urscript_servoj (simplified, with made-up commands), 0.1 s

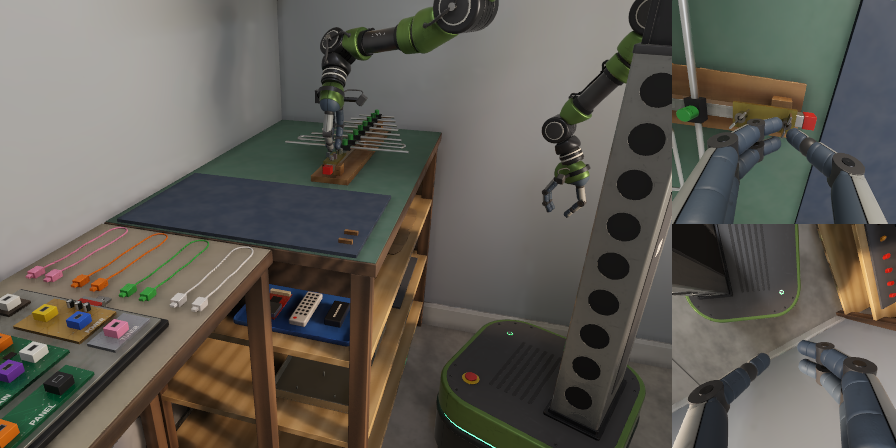R joints 0 -22 58 0 -69 0, 103 -221 673, 12 0 -99, 99 0 12, 30, tips 0 -24 146, 12 23 147, -12 23 147. L joints 0 19 60 -36 -97 -62, 536 285 896, 1 0 -100, -44 90 0, 4, tips 0 11 145, 12 -11 147, -12 -10 146. Torso joints 823. Base. Camera -285 1235 1260, 59 -69 -42, -76 -65 0
right: servoj([0.0051, -0.3796, 1.0039, -0.0044, -1.2001, -0.0054])
right: rq_move(194)
right: set_thumb([0.000, -0.024, 0.146])
right: set_index([0.012, 0.023, 0.147])
right: set_middle([-0.012, 0.023, 0.147])
left: servoj([0.0007, 0.3255, 1.0538, -0.6210, -1.6950, -1.0886])
left: rq_move(246)
left: set_thumb([0.000, 0.011, 0.145])
left: set_index([0.012, -0.011, 0.147])
left: set_middle([-0.012, -0.010, 0.146])
set_torso([0.823])
set_base([0.000, 0.000, 0.0000])

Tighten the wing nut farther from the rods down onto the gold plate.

right: servoj([0.0037, -0.3802, 1.0044, -0.0037, -1.1998, -0.0044])
left: servoj([0.0513, 0.4337, 0.8921, -0.4061, -1.8930, -0.6282])
left: rq_move(241)
left: set_thumb([0.000, 0.013, 0.145])
left: set_index([0.012, -0.012, 0.147])
left: set_middle([-0.012, -0.011, 0.147])
set_base([0.000, 0.000, 0.0004])
